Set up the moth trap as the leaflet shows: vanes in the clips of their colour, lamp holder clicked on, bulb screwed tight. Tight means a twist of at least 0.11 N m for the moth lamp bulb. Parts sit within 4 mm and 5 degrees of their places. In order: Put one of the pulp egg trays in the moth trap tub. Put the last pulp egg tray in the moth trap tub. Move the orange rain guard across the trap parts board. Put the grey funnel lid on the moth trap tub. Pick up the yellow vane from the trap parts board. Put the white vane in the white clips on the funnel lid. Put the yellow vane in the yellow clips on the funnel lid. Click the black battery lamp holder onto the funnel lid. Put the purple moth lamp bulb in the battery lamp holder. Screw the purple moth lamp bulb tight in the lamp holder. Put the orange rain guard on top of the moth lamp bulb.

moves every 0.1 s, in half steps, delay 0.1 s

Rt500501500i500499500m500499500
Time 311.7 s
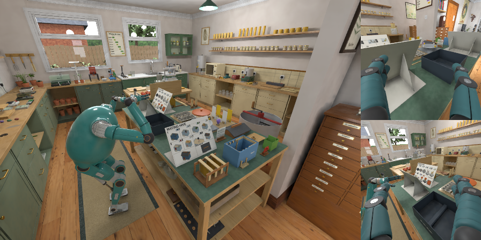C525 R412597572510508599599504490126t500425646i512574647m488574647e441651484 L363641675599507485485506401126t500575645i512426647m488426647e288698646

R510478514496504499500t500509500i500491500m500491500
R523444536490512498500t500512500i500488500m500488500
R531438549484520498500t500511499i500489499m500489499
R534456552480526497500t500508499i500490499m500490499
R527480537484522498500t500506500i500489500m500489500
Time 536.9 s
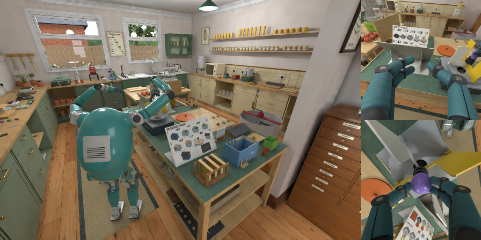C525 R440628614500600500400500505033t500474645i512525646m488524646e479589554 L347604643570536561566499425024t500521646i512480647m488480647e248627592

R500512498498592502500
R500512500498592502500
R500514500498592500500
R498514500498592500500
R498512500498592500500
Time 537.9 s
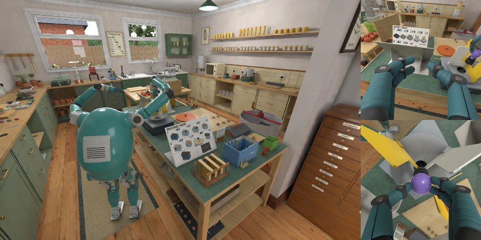C525 R440628614501600498510501600033t500474645i512525646m488524646e478586553 L347604643570536561566499425024t500521646i512480647m488480647e248627592

R502514500498592500500
R502514500498592500500
R502514500498592500500
R502514502498592500500
R502514502498592500500
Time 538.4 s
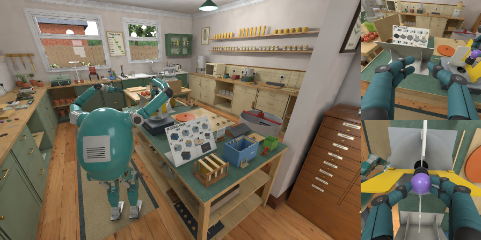C525 R440629614501600498581500559033t500474645i512525646m488524646e476584552 L347604643570536561566499425024t500521646i512480647m488480647e248627592

R504514501498592500500
R504514501500594500500
R504514503500594500500
R504516503498594502500
R504516503498584502500
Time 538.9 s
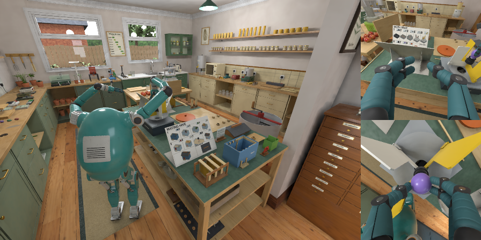C525 R440629614501600498595499470033t500474645i512525646m488524646e474580549 L347603643570536561566499425024t500521646i512480647m488480647e248627592

R504514503498552500500
hold
hold
R502500502500500500500t500517495i500487497m500487497
R504500503t500508498i500494499m500494499
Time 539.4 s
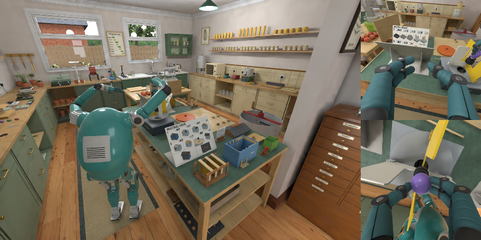C525 R440629614500600498582498442033t500474645i512525646m488524646e473578549 L347604643570536561566499425024t500521646i512480647m488480647e248627592

R504500503500502500500t500499500i500499500m500500499
R504500501t500499500i500501500m500501500
R504498501t500498500i500503500m500503500
R502490500t500498500i500504500m500503500
R500484500i500502500
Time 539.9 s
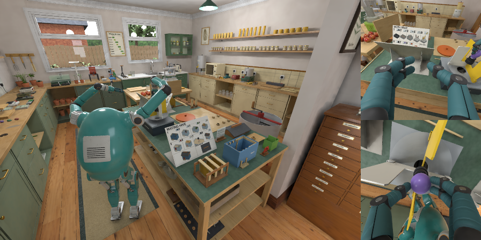C525 R440628614501600498581498442039t500471645i512527646m488527646e473578548 L347604643570536561566499425024t500521646i512480647m488480647e248627592

R498486500i500501500m500502500
Rt500499500i500501500m500502500
R500500500t500499500m500502500
Rt500499500
R500496500t500496500i500504500m500504500
R500472500
